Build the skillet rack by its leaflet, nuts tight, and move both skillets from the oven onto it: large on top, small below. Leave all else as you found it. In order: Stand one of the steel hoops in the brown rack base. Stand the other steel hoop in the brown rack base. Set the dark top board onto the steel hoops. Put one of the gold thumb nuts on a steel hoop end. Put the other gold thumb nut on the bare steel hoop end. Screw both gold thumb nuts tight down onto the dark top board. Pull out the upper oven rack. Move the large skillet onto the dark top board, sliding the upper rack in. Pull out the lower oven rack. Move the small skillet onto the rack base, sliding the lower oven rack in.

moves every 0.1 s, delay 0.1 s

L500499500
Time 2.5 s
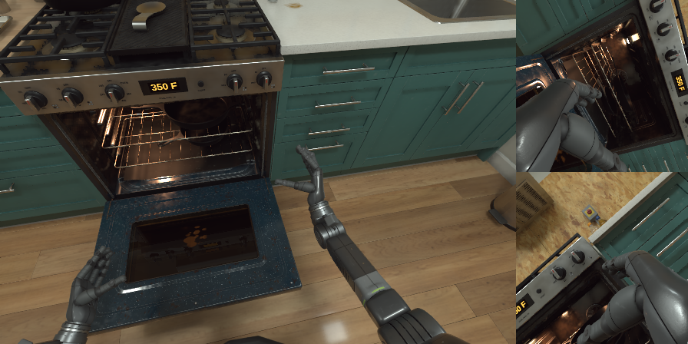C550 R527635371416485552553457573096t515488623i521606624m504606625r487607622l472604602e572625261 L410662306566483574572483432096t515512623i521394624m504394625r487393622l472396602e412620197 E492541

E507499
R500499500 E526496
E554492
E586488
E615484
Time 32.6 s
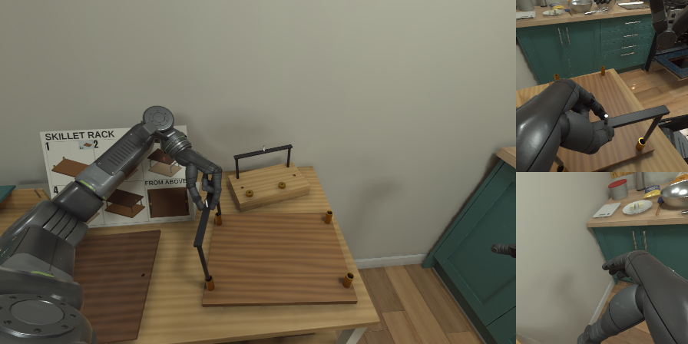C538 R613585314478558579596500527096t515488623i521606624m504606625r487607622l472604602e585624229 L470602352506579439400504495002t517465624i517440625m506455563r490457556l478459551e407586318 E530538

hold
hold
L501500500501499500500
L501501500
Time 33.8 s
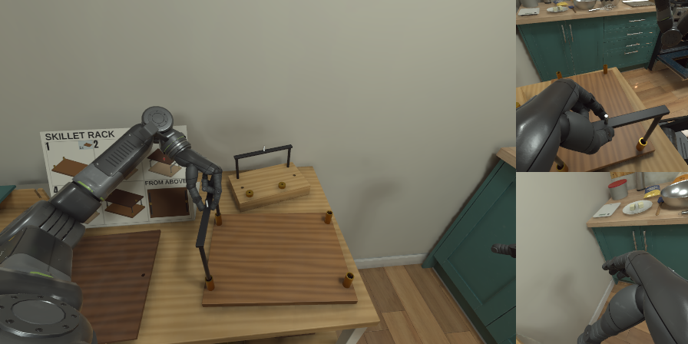C538 R613585314478558579596500527096t515488623i521606624m504606625r487607622l472604602e585624229 L470603352507580441400504494002t517465624i517440625m506455563r490457556l478459551e407586317 E530538

hold
hold
hold
L501499500
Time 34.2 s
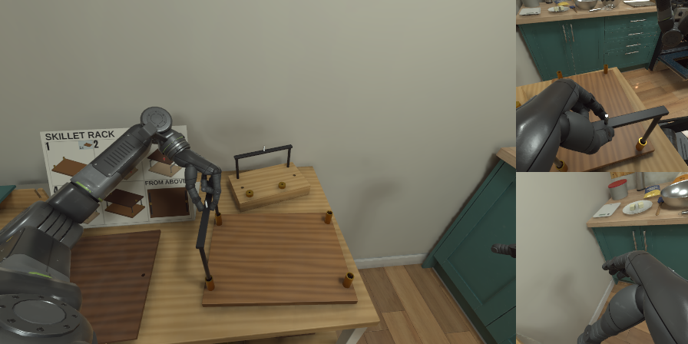C538 R613585314478558579596500527096t515488623i521606624m504606625r487607622l472604602e585624229 L470603352508580440400504493002t517465624i517440625m506455563r490457556l478459551e406586317 E530538

L500499500
hold
hold
L501499499
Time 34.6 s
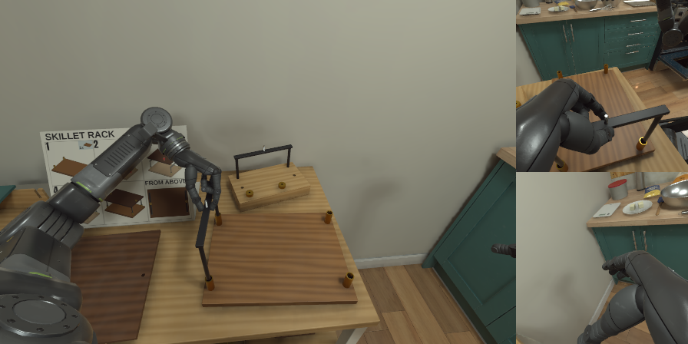C538 R613585314478558579596500527096t515488623i521606624m504606625r487607622l472604602e585624229 L470603352508580440400504493002t517465624i517440625m506455563r490457556l478459551e406586317 E530538

L501501499
L501502499
L500502498
hold
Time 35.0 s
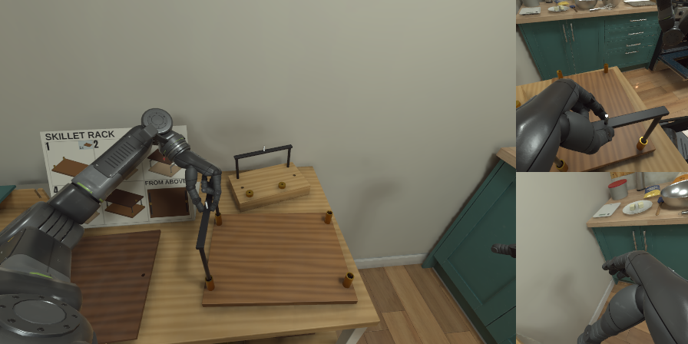C538 R613585314478558579596500527096t515488623i521606624m504606625r487607622l472604602e585624229 L470605352508580440400504493002t517465624i517440625m506455563r490457556l478459551e406587317 E530538

L500499499
hold
hold
hold
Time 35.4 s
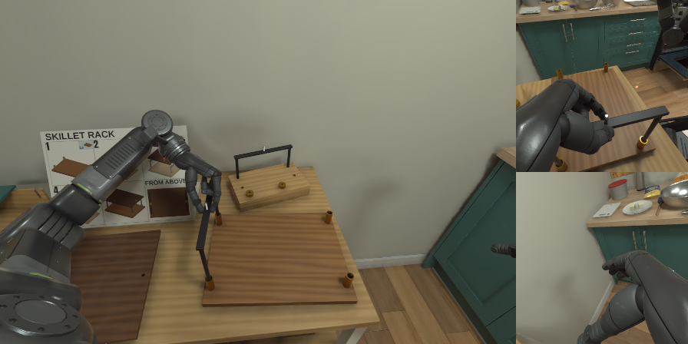C538 R613585314478558579596500527096t515488623i521606624m504606625r487607622l472604602e585624229 L470605352508580440400504493002t517465624i517440625m506455563r490457556l478459551e406587316 E530538

L501501499500501501500
L502505499
L502510498
L502513498501500500500
L501514498
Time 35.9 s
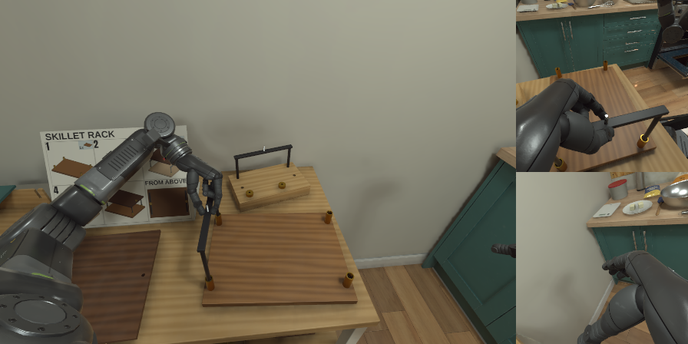C538 R613585314478558579596500527096t515488623i521606624m504606625r487607622l472604602e585624229 L470610352507580441400504494002t517465624i517440625m506455563r490457556l478459551e407588316 E530538

L501513499
L501509499500500501500
L501505499
hold
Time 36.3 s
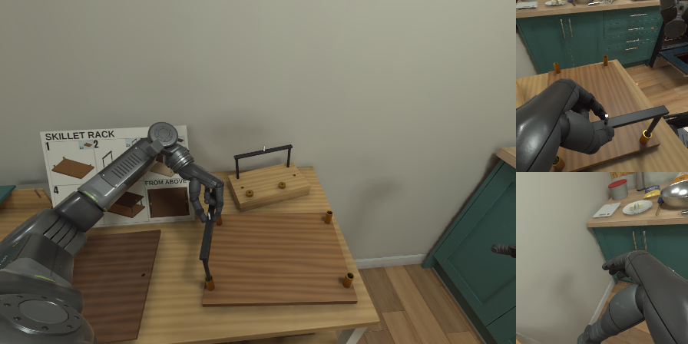C538 R613585314478558579596500527096t515488623i521606624m504606625r487607622l472604602e585624229 L471614352506580441400503494002t517465624i517440625m506455563r490457556l478459551e407590315 E530538

L500499499
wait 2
Lt502489497i501511497
L501498499t499500500i500501500
Lt500501500i500499500
L501497499t500501500i500499500
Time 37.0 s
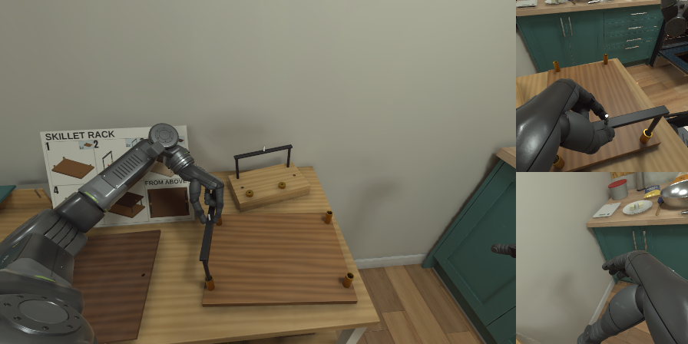C538 R613585314478558579596500527096t515488623i521606624m504606625r487607622l472604602e585624230 L471614352506580441400503494005t517467624i517438625m506455563r490457556l478459551e407590316 E530538

Lt500501499i500498499
L500495499t500502500i500498500
L500488498t500511500i500491500m500501504r500502503l500500502
L500478499t499514500i499488500m500501507r500503504l500501503
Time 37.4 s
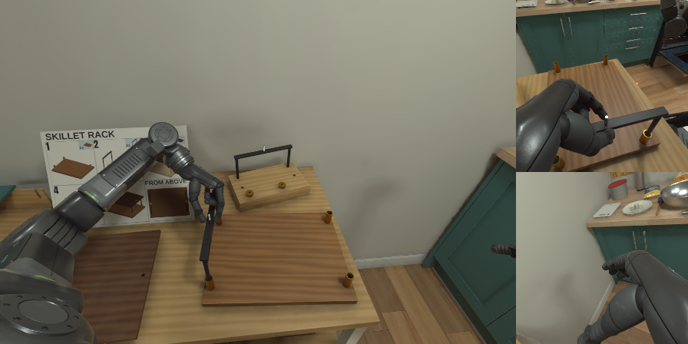C538 R613585314478558579596500527096t515488623i521606624m504606625r487607622l472604602e585624230 L471611352506580441400503494013t517472624i517433625m506456565r490458557l478459552e407589316 E530538

L499469502500497500500i499491500m500502508r500502507l501502506
L497465506500493500500t499506500i499495500m500500506r500501505l500501504
L493462514500486500500i499499500m500500504
L490464523500479500500m500499503r500500502l500500502
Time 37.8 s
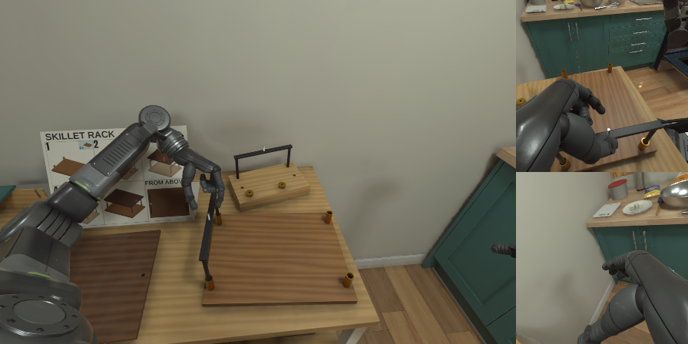C538 R613585314478558579596500527096t515488623i521606624m504606625r487607622l472604602e585624230 L469597356514580442402503480025t516481624i516426625m506457573r490460563l478460556e405584317 E530538

L494472530499474500500r500500502
L502484533499472500500r500500502
L509493535499472500500r500500502l501500502
L514499537500472500500e499498500
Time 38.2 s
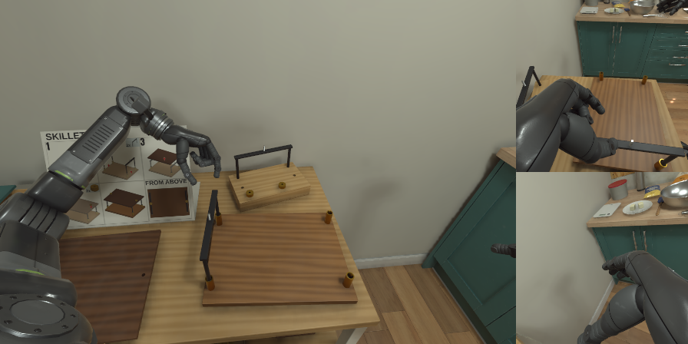C538 R613585314478558579596500527096t515488623i521606624m504606625r487607622l472604602e585624230 L470591371535580451417502445025t516481624i515426625m506456574r490460565l479460559e403581317 E530538

L519504538500472500500
L521507538500472500500l500501501
L522510538500472500500
L523511538500472500500
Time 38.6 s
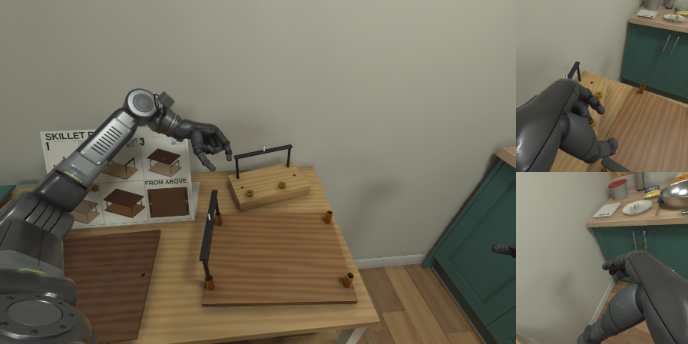C538 R613585314478558579596500527096t515488623i521606624m504606625r487607622l472604602e585624230 L478594386550579465441502420025t516481624i515426625m506456574r490460566l479461560e405582318 E530538

L524511538500472500500
L525511539500472500500
L526511539500472500500
L526511538500472500500
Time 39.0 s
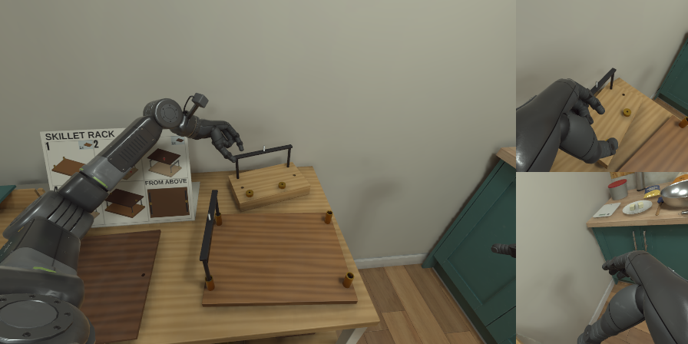C538 R613585314478558579596500527096t515488623i521606624m504606625r487607622l472604602e585624230 L489599405561579488480501402025t516481624i515425625m506456574r490460566l479461560e412585322 E530538

L526511538500471500500
L526511538500471500500
L526511538500471500500
L526511537500472501500
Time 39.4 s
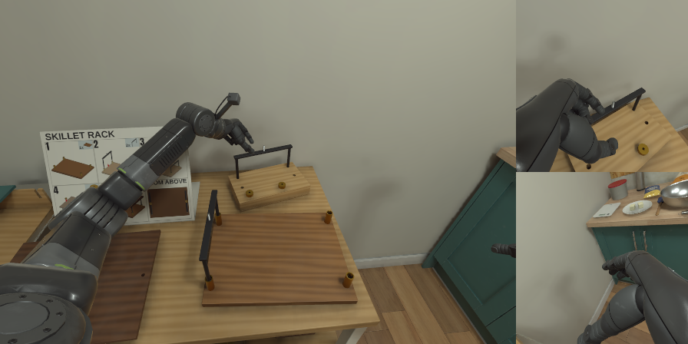C538 R613585314478558579596500527096t515488623i521606624m504606625r487607622l472604602e585624230 L497603420562578509515500401025t516481624i515425625m506456574r490460566l479461560e427588329 E530538

L524510533500475501500
L520507526501480501500
L512504514501488501500
hold
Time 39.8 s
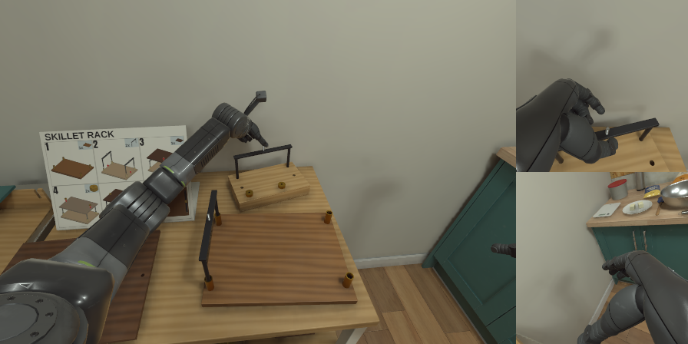C538 R613585314478558579596500527096t515488623i521606624m504606625r487607622l472604602e584624229 L504607432556579525542500409025t516481624i515425625m506456574r490460566l479461560e443588333 E530538

hold
hold
hold
L501508499t500495500i500504500
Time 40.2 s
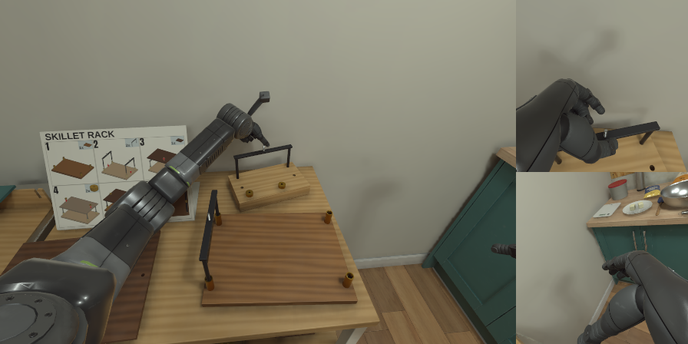C538 R613585314478558579596500527096t515488623i521606624m504606625r487607622l472604602e585624229 L504607432556579526542500409025t516481624i515426625m506456574r490460566l479461560e443588333 E530538

L501516500
L500520499i500504500
L499517499t499496500i499504500
L499515498t499496500i499504500
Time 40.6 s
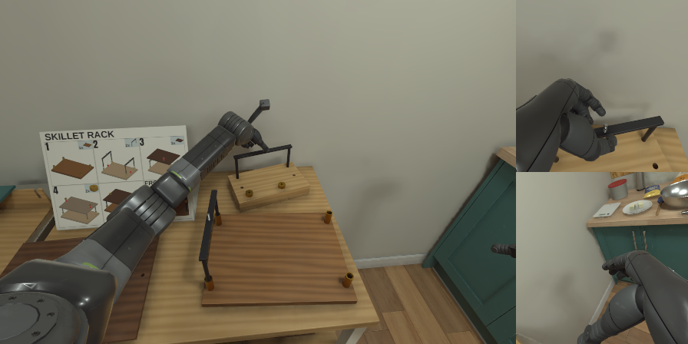C538 R613585314478558579596500527096t515488623i521606624m504606625r487607622l472604602e585624229 L504614432556579526542500409018t516476624i515430625m506456574r490460566l479461560e444591332 E530538

L500513499i500504500
L500508499t500496500i500505500
Lt500496500i500505500
Lt500496500i500505500
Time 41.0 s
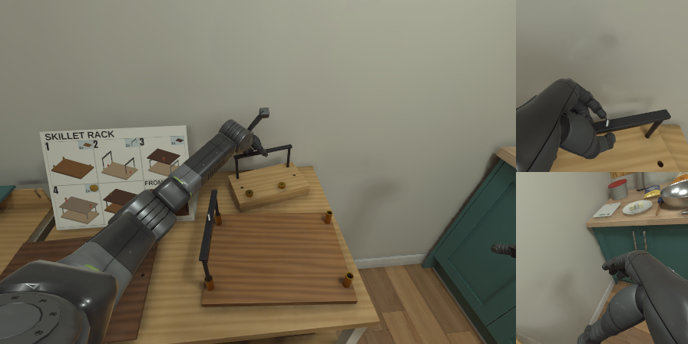C538 R613585314478558579596500527096t515488623i521606624m504606625r487607622l472604602e585624229 L504618432556579526542500409010t515471624i515436625m506456574r490460566l479461560e444593331 E530538

Lt500496500i501505500
Lt500496500i501505500
Lt500496500i501505500
Lt500500499
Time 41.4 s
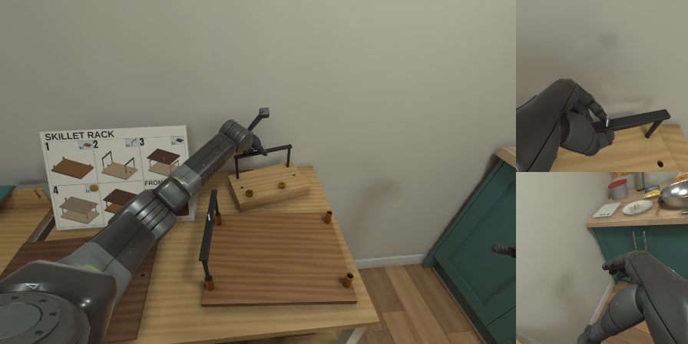C538 R613585314478558579596500527096t515488623i521606624m504606625r487607622l472604602e585624229 L504618432556579526542500409005t515468625i516440626m506456574r490460566l479461560e444593331 E530538

Lt501492497i501508497m500500499r500500499l500499499
Lt501483494i502516493m500500497r500500497l501500497
Lt502476492i503521491
Li504520492m500500497r500500497l501499497
L500498498t503478492m500500497r500500497l501500497
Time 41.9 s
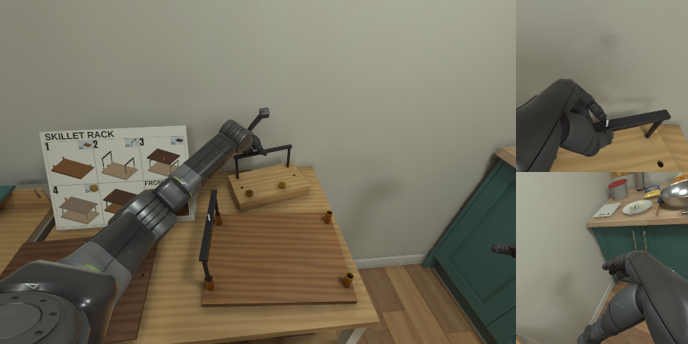C538 R613585314478558579596500527096t515488623i521606624m504606625r487607622l472604602e585624229 L504618432556579526542500409003t515466624i516441625m507456571r490460563l479461557e444593331 E530538

L500497498i504520491m500500497
L501487499i501521490m500500497r500500497l500500498
L501475499
L500465499m500500497r500499497l500500498e497486507
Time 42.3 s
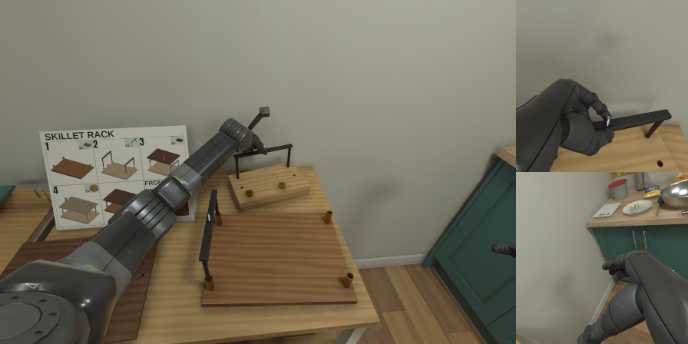C538 R613585314478558579596500527096t515488623i521606624m504606625r487607622l472604602e585624229 L504612432556579526542500409000t515457621i525454620m507456567r490460560l479460554e444591331 E530538

L498466497t502488495i494507497m500500497l500499498
L502463493500504500500t503491497i494504499m500500497r500499498l500499498
L508464487500509500500t502512505i492487505m500500509r500501508l500501507
L516473476500517500500t505507505i497493504l500501507
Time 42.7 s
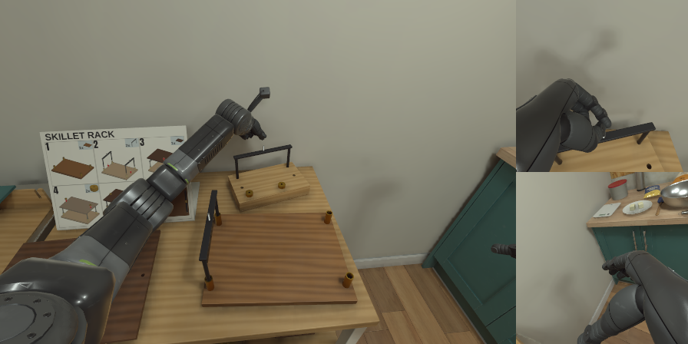C538 R613585314478558579596500527096t515488623i521606624m504606625r487607622l472604602e585624229 L505600429557579523537500407000t509454620i518452622m507456566r490459559l479460553e442586334 E530538

L522487466500524500500
L522496466500524500500t504499502i499500501
L512498480500515500500t501497500i500504500
Lt501496499i501504499m500500499
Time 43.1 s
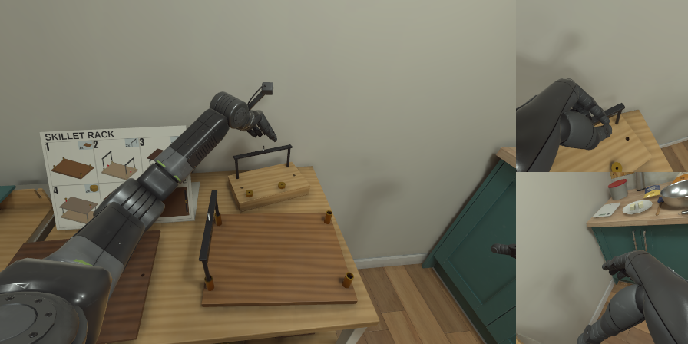C538 R613585314478558579596500527096t515488623i521606624m504606625r487607622l472604602e585624229 L513597418561579506509501400000t515459624i516446626m507456575r490460566l479461559e438587333 E530538

L500499499t502487495i503514495m500500497r500500498l500500498
L499500500500499500500t502484494i503516493
L495504506500494500500t501495497i500505497
L490510513500488500500t500513500i498488500m500501501r500500501l501500501
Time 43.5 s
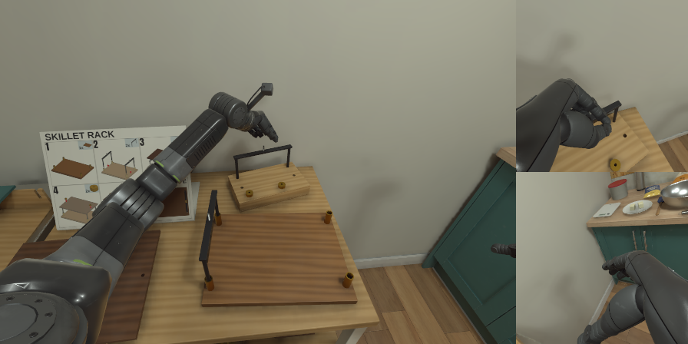C538 R613585314478558579596500527096t515488623i521606624m504606625r487607622l472604602e585624229 L512597419561579507511500401000t515458624i518448625m507456572r491460564l478461558e438587333 E530538

L486517521500483500500t500524501i498477501m500500502l500500502
L484520524500481500500t500523501i498478501
L485518522500482500500l500500501
L488514517500486500500t500505500
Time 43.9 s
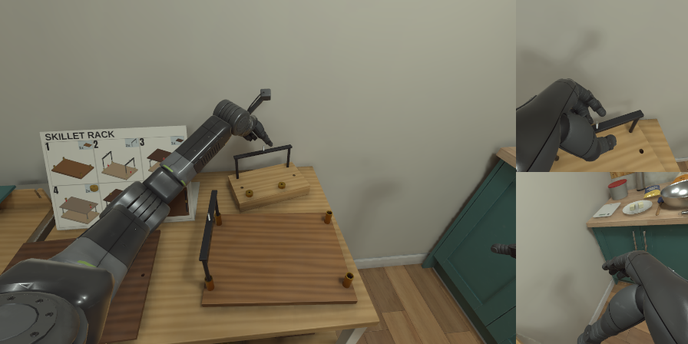C538 R613585314478558579596500527096t515488623i521606624m504606625r487607622l472604602e585624229 L506605429558579521535500406024t515480624i515426626m507456574r490460566l478461559e442589333 E530538

L493506509501492500500
hold
hold
L500498498500500500500
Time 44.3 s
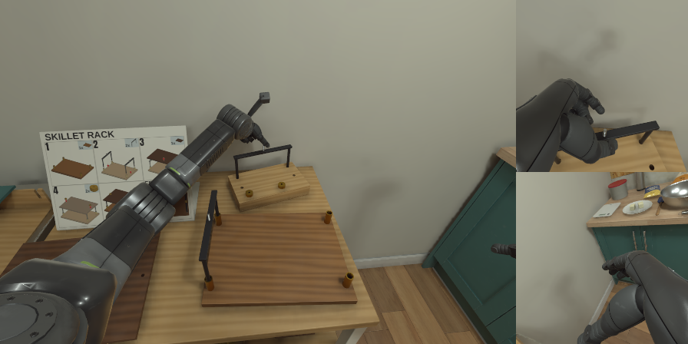C538 R613585314478558579596500527096t515488623i521606624m504606625r487607622l472604602e585624229 L504607431556579526541500409026t515481625i515425626m507456574r490460566l479461560e444589333 E530538

hold
hold
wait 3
L501508499t500495500i500504500
L501517499500499500500t500493500i500506500
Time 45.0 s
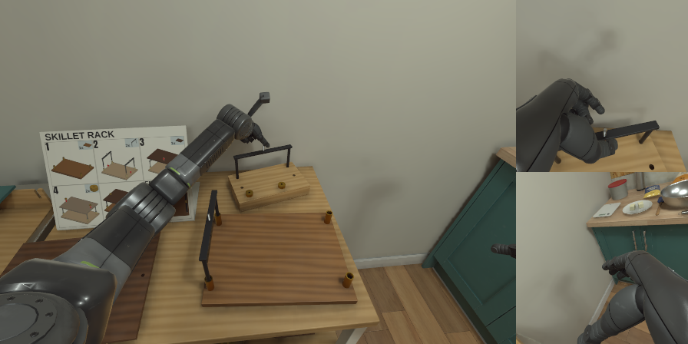C538 R613585314478558579596500527096t515488623i521606624m504606625r487607622l472604602e585624229 L504609431556579526541500409023t515479625i515426626m507456574r490460566l479461560e444590333 E530538

L500520499
L500516499t500495500i500506500
L500514498t500495500i500506500
L501513498i500506500
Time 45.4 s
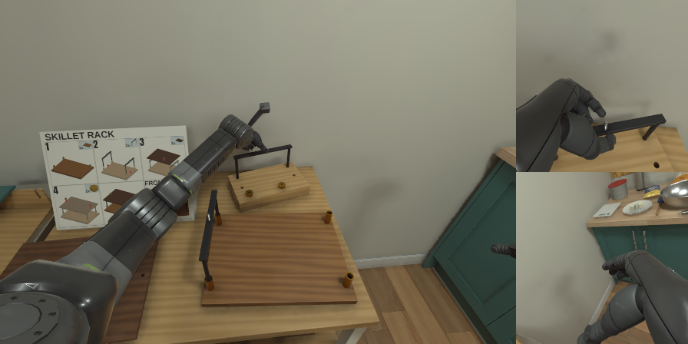C538 R613585314478558579596500527096t515488623i521606624m504606625r487607622l472604602e585624229 L504616431556579526542500409014t515473625i515433626m507456574r490460566l479461560e444593331 E530538

L500508499t500495500i500506500
Lt500495500i501506500
Li501506500
Lt500495500
